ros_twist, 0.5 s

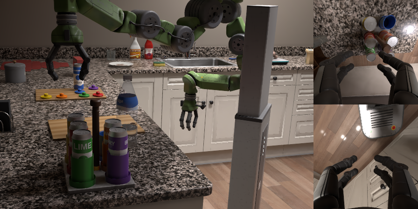R 246 -200 809, 0 0 -100, 12 99 0, 40, tips 18 -28 147, 18 28 146, -18 28 146, -18 -28 146. L 324 754 1234, -7 9 -99, -82 -57 1, 60, tips 19 38 147, 18 -38 147, -18 -38 146, -18 39 147. Base. Camera -380 1730 1471, 38 -89 -26, -92 -40 3

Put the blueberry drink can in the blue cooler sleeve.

right_twist: {linear: {x: 0.001, y: 0.000, z: 0.000}, angular: {x: 0.00, y: 0.00, z: 0.00}}
right_gripper: {position: 0.040}
right_thumb: {thumb_x: 0.000, thumb_y: 0.000, thumb_z: 0.000}
right_index: {index_x: 0.000, index_y: 0.000, index_z: 0.000}
right_middle: {middle_x: 0.000, middle_y: 0.000, middle_z: 0.000}
right_ring: {ring_x: 0.000, ring_y: 0.000, ring_z: 0.000}
left_twist: {linear: {x: 0.181, y: -0.216, z: 0.008}, angular: {x: 0.00, y: 0.00, z: -0.77}}
left_gripper: {position: 0.060}
left_thumb: {thumb_x: 0.000, thumb_y: 0.000, thumb_z: 0.000}
left_index: {index_x: 0.000, index_y: 0.000, index_z: 0.000}
left_middle: {middle_x: 0.000, middle_y: 0.000, middle_z: 0.000}
left_ring: {ring_x: 0.000, ring_y: 0.000, ring_z: 0.000}
cmd_vel: {linear: {x: 0.000, y: 0.000}, angular: {z: 0.000}}
